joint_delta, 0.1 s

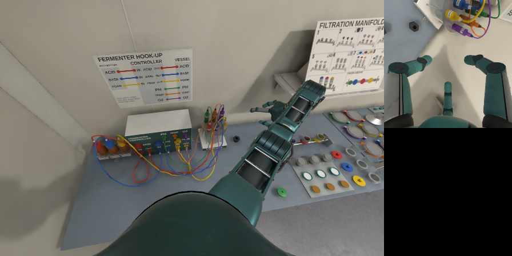R joints 44 65 45 8 -109 -67, 604 -343 346, 64 35 -68, 63 28 73, 75, tips 0 -46 153, 40 23 152, -40 23 152. Torso joints 831. Base. Camera 105 -1 869, 61 -1 -79, -1 -100 0

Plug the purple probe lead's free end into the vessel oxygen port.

done
